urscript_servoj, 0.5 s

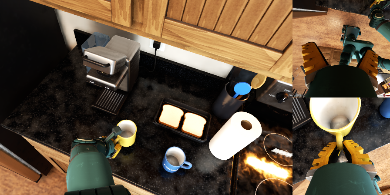R joints -36 46 -7 114 -84 36 121, 540 25 107, 52 -17 -84, -30 -95 0, 4. L joints 14 -6 23 81 -18 107 4, 370 283 552, 0 0 -100, 0 -100 0, 87. Torso joints 186. Camera 310 -134 820, 56 14 -81, 36 -93 9
servoj([-0.6316, 0.8090, -0.1155, 1.9856, -1.4581, 0.6364, 2.1092]) # right
rq_move(244) # right
servoj([0.2527, -0.1108, 0.4053, 1.4143, -0.3174, 1.8684, 0.0612]) # left
rq_move(1) # left
set_torso([0.186])

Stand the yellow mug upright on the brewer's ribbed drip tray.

servoj([-0.6150, 0.9858, -0.0114, 1.6486, -1.3372, 0.6464, 1.7663]) # right
rq_move(255) # right
servoj([0.2532, -0.1117, 0.4044, 1.4148, -0.3165, 1.8682, 0.0601]) # left
